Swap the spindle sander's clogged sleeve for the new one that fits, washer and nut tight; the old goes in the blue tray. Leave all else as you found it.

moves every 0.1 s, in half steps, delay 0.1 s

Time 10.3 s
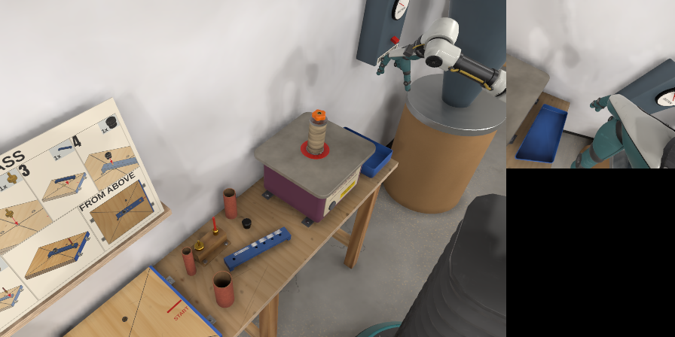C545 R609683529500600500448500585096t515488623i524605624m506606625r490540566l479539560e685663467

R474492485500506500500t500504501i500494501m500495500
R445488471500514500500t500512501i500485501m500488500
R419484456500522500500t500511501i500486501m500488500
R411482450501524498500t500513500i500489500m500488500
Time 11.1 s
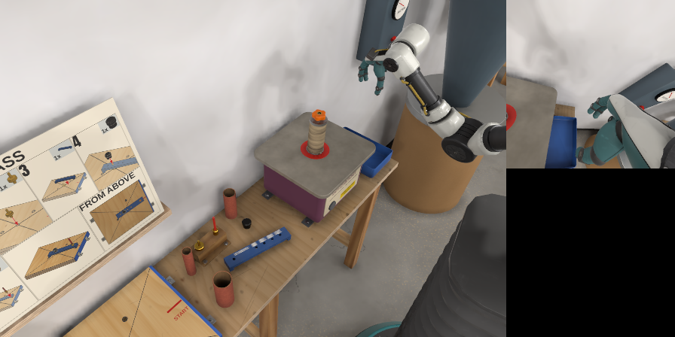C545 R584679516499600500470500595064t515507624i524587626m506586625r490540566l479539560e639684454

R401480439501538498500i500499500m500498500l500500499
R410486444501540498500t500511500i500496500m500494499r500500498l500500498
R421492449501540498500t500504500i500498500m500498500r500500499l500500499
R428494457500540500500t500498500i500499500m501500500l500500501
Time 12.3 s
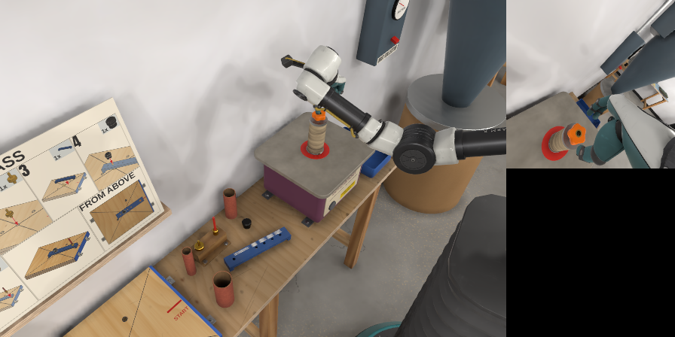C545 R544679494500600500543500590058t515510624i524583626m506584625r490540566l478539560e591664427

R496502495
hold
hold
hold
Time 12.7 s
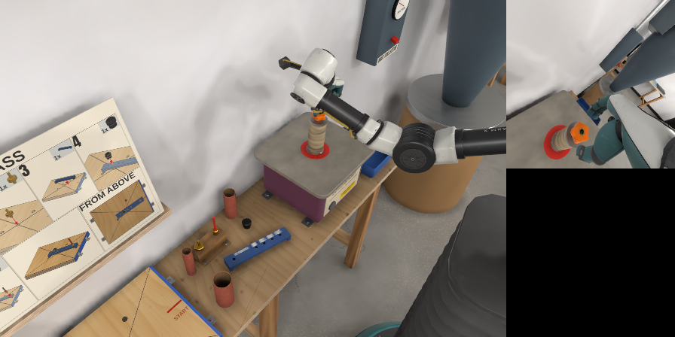C545 R544680494500600500545500589058t515510624i524583626m506584625r490540566l478539560e591663426

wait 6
R502496497
hold
hold
R501498496500502500500t500502500i500499500m500499500
R501504496499510502500t500504500m500498500
R501512496499518502500t501515499i500493499m500493499r500501498l501500498
R502522497500524500500t500505500i500498500m500498500r500501500l501500500
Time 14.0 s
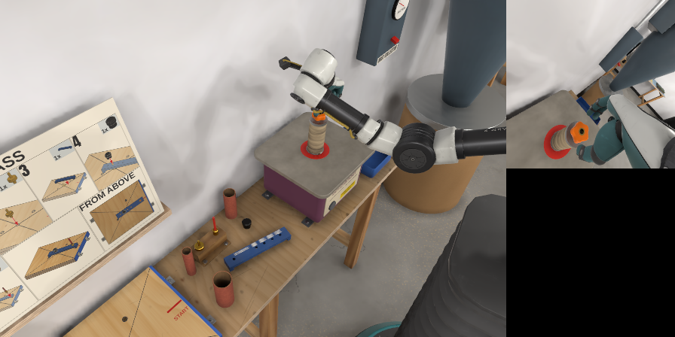C545 R544681494500600500547500588056t515512624i524582626m506583625r490540566l478539560e591663426

R502526497500530500500t501514498i499492499m500492499r500500498l500500498
R501526498500530500500t499495500i500501500m500500501r500500501l500500501
R499520497500528500500
R502518497500520500500t500491501
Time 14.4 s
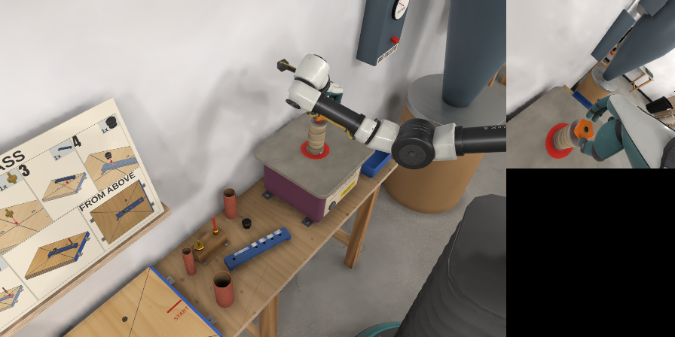C545 R544686494500600500563501578038t515523623i523576625m506576625r490540565l479539558e590660428

R502510497500514500500m500501500
R502504497500508500500t500499500
hold
hold
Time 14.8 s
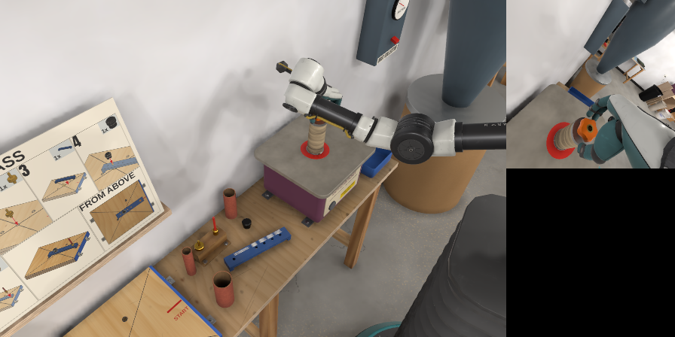C545 R544689494500600499571501570050t515514624i524579625m506579626r490540566l479539560e589658429

hold
Rt500512500i500488500m500488500
R499496497502498501500
Rt500511500i500488500m500487500
R501496496500498500500t501504499i500499500m500498499
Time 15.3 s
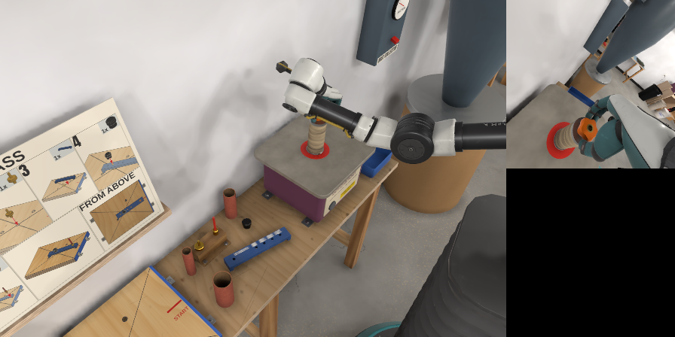C545 R544689494500600500571501570036t515520625i524571625m506571626r490540566l479539560e589658429

R501498496t502517496i499494498m500493496r500500498l500500498
R499498497500498500500t503530491i498488496m499487494r500500497l501500497
R499496497500496500500t503532490i498485496m499485494
R501496498500490500500t504533489i498483496m499483494r500500497l501501497
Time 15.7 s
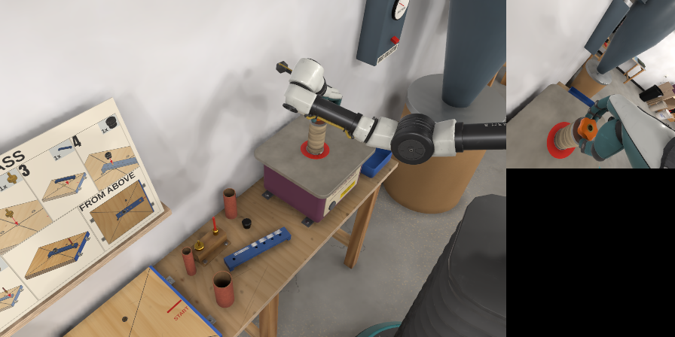C545 R544689494500600499570501571034t515522624i524571625m506570625r490540564l479539558e589658429

R501496498500462500500m500483494r500500497
R501496498502430501500t503529491i498485496m500485495l500500498
R501496496502406501500t503533489i498483495m500484494r500500497l500500498
R501496496502390501500m500484494l500500498
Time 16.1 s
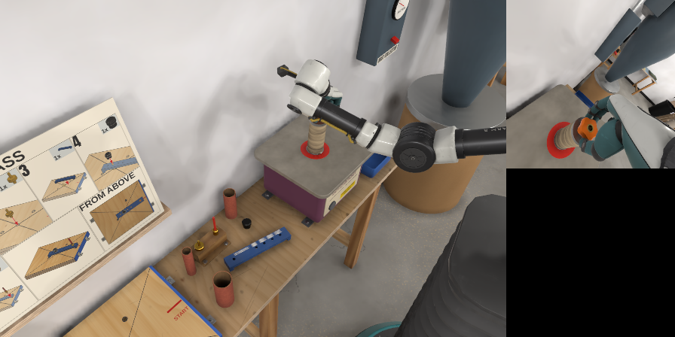C545 R544689494500600499552501586033t515522624i523570625m505570625r490540561l479540555e592665426

R499496497502384501500r500501497l500501498
R502496497502378501500t503532489l500501498
R501496496503376499500
R501496496503376499500r500501498l500501499
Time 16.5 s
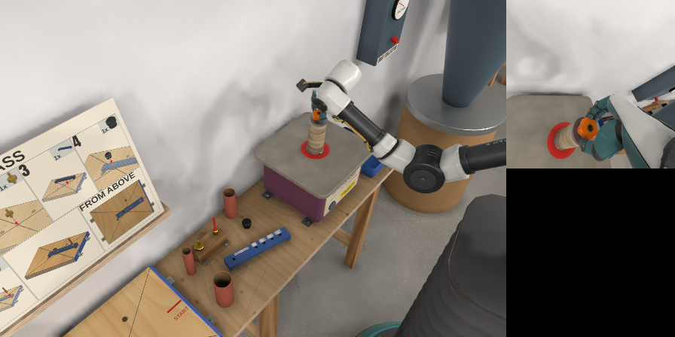C545 R544689494499600499478501598033t515522624i523570625m505570625r490541558l478541552e601680424

R501496496502376501500
R501496496500378500500
R501496496500376500500r499502499
R501496496500376500500
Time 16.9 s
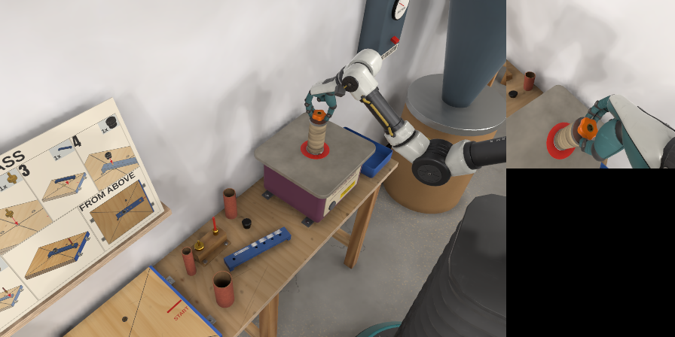C545 R544689494500600500413500550033t515523624i523571625m505570625r490542556l478542551e612683435

R501496496499380502500
R501496496499380502500
R502496494499390502500
R502496494499412502500
